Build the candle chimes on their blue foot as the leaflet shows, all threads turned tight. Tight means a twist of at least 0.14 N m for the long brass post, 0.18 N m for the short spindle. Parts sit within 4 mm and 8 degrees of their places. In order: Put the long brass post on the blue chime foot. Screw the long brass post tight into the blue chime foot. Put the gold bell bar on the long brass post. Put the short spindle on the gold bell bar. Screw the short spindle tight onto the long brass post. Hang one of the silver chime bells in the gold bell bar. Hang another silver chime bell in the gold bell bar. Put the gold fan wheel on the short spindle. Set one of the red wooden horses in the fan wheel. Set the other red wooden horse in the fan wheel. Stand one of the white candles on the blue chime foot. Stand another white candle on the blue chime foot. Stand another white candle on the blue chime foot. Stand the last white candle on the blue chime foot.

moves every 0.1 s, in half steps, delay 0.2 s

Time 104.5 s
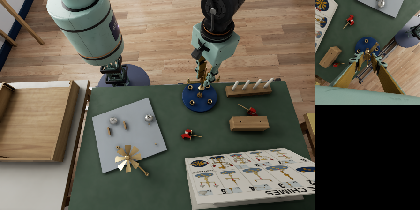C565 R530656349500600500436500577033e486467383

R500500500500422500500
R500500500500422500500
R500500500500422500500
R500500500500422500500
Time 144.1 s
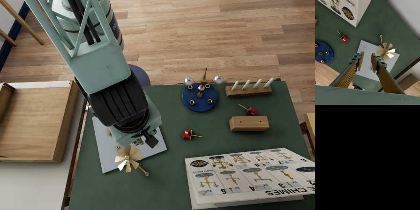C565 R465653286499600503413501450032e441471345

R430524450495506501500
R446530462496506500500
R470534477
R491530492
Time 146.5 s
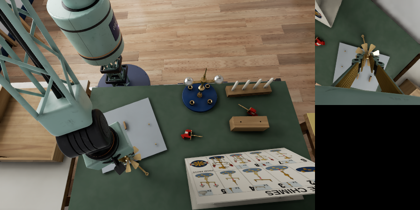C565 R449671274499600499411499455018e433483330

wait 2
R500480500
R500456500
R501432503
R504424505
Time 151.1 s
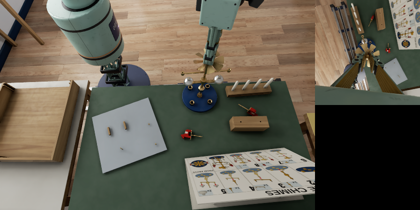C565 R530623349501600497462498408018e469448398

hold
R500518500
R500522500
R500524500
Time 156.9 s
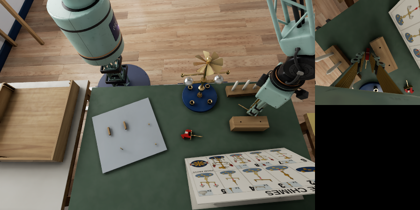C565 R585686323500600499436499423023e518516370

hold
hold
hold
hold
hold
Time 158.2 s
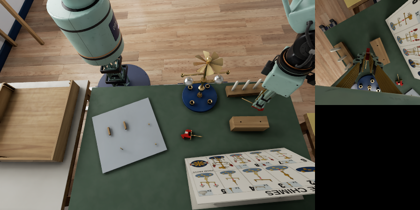C565 R584667325501600495446497416013e513501376

R487478520490466505500
R489480519490466505500
R487478518490464505500
R489480519489464507500
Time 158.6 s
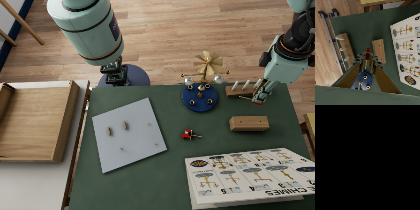C565 R581662329501599488471489405013e511493382

R487478518490466508500
R487478518490466508500
R488480516490466508500
R489478519489466510500
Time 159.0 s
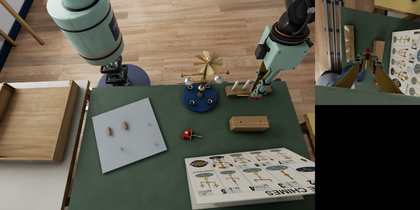C565 R579658333501598480498480402013e510486389

R489480519488468512500
R487478518488468512500
R489478519489466510500
R489480519491466511500
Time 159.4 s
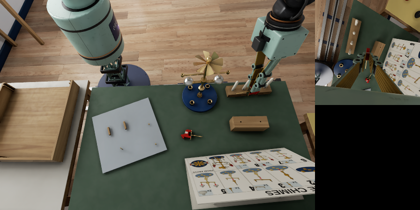C565 R576653337501596472525473407013e508481395

R487480518490468513500
R488480516489468514500
R487480518489468514500
R487478518489470514500
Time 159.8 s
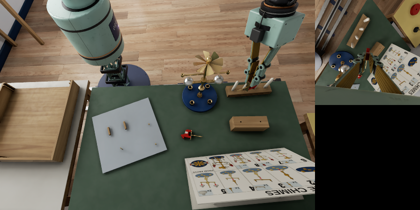C565 R573649340501594465550469419013e507476401

R489478519491468515500
R489480519490468517500
R487480518490470517500
R487478518490470517500
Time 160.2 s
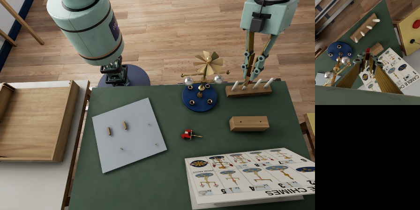C565 R570644344501591458572470437013e506472408

R489478519490470517500
R490480517490470517500
R487480518489470519500
R487478518489470519500
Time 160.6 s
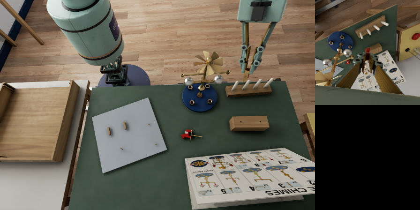C565 R568639348501587451588476458013e504468413

R487478518490472520500
R489480519489472522500
R489480519489472522500
R489480519489472522500
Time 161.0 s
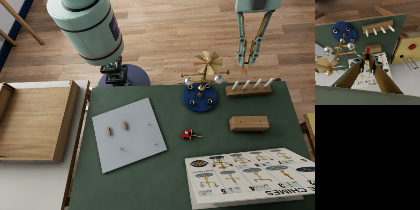C565 R565634352501583444597487482013e503465419

R487478518489474522500
R487480518489474522500
R488480516488474523500
R487480518490474524500
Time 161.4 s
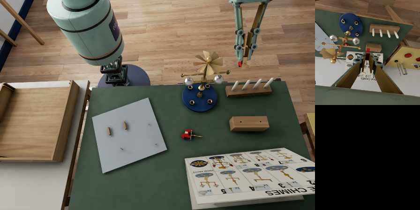C565 R562630356501578438600502504013e502463425

R489480519490474524500
R487478518489474526500
R487480518487476525500
R487482518487478525500
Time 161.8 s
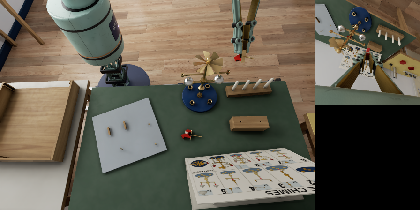C565 R560625360501573432595521524013e501461431

R487484518489478526500
R484486518491476527500
R482488517491476527500
R481490519489478526500
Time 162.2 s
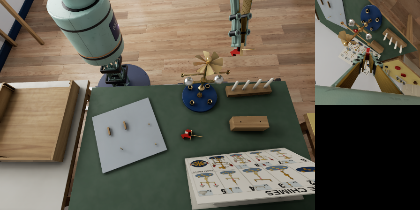C565 R556621364501567426583541538013e501460436

R480494518488480528500
R480494518489480529500
R480496518489480529500
R478498517489480529500
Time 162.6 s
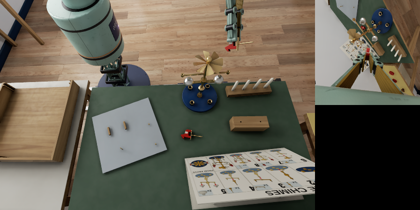C565 R552619368501561421565560547013e502460441

R477500519488482530500
R475500518488482530500
R475500518488482530500
R474500515488484530500
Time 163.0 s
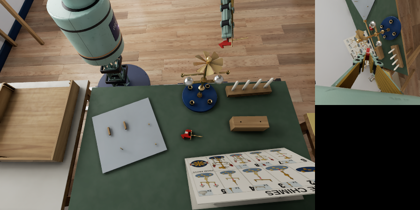C565 R547619372501555416542576550013e505462446

R476500513488484530500
R474500512490484531500
R473500509490484531500
R473500507490486531500
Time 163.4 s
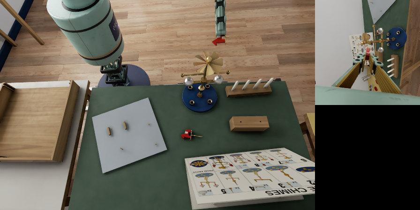C565 R541619376501548412516586548013e508465451

R473500507487486532500
R471500506487486532500
R470500503489488533500
R468500502489490533500
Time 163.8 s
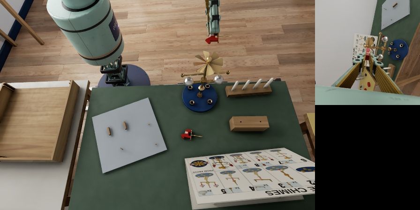C565 R535619377501541409489591541013e512468454

R470500503489490533500
R471502501489488533500
R471502498489490533500
R472502497489490533500
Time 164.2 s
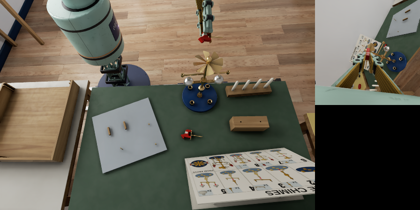C565 R528619377501534406463587531013e516473457

R473506495488492535500
R474506493488492535500
R475508492488492535500
R473508491489494533500
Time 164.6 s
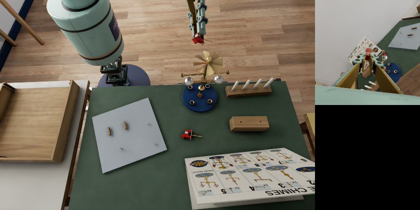C565 R522620376501526404439576521013e521479458

R474510489489494533500
R477510488488494535500
R478512486488494535500
R476512485488496535500
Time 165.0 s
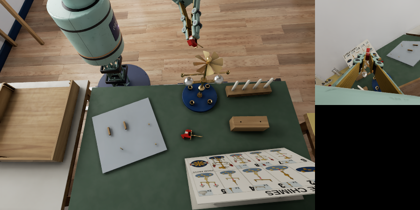C565 R517622374501519402420559511013e529489457

R476512485488496535500
R478512486490496536500
R478512486490498536500
R480512487490498531500
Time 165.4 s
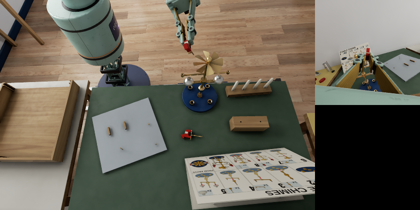C565 R512624371501511401407536503013e536500455

R488508493493500519500
hold
hold
hold
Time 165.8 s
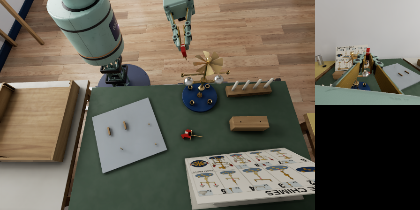C565 R509626369500505400402521501013e540507454

R494508494497498512500
R490512489493498526500
R495514485491498527500
R500512484492500521500
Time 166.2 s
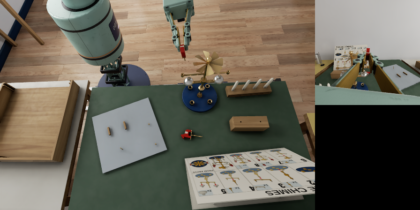C565 R508628368500504400401511500013e542511452

R502510471494500513500
R501506456499500506500
R499502455
R499500467
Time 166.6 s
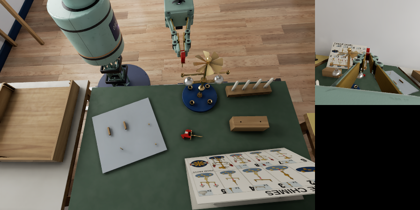C565 R508630361499499400400500501013e545518444

R500500484
hold
hold
R500500500
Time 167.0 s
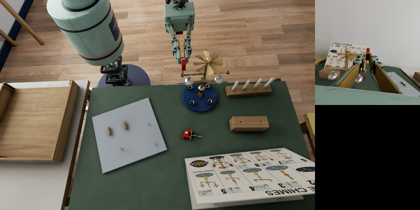C565 R508630357500500400400500500013e544517437

hold
R500502500499502502500
R502506501499504502500
R503512499
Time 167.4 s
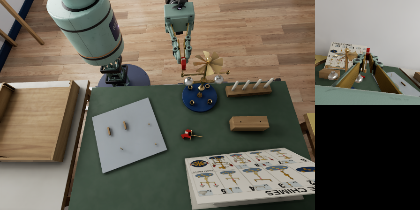C565 R508630357499500400400500501013e544518437

R501516498
R501522498
R500530500
R500536500502500501500
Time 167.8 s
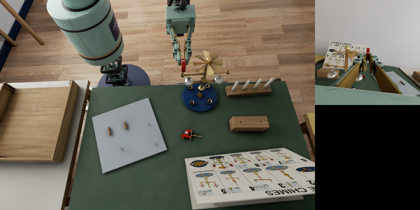C565 R508633357498499400400500502013e546521437

R500538500
R500534500
R500528500
R500518500
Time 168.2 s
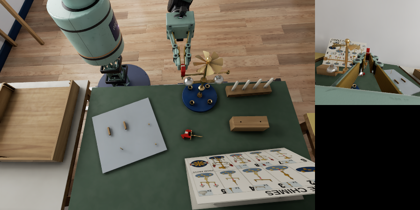C565 R508641357498499400400499502013e549530437

hold
R500500500500500500500
hold
hold
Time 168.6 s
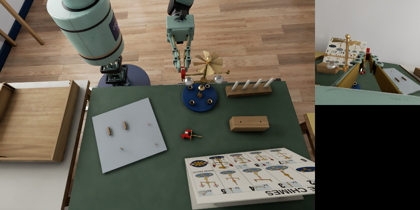C565 R508643357498500400400499502013e550533437

R500500500500500500510
R500500500500500500509
hold
hold
hold
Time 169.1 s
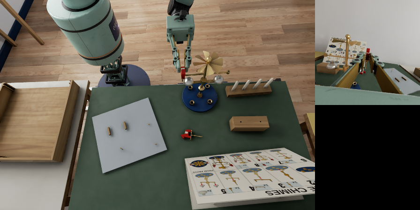C565 R508643357498499400400499502022e550533437

hold
R499500521
R501500545
R501498568499504495500
R496494572499508490534
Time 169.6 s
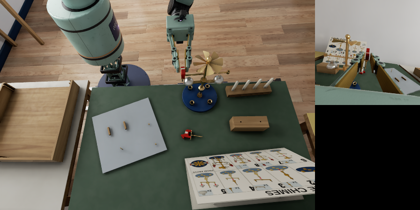C565 R508644360498499400400499502022e551533443

R490488559497516482500
R485482536495522474500
R484482518495524469500
R484482514493524470500
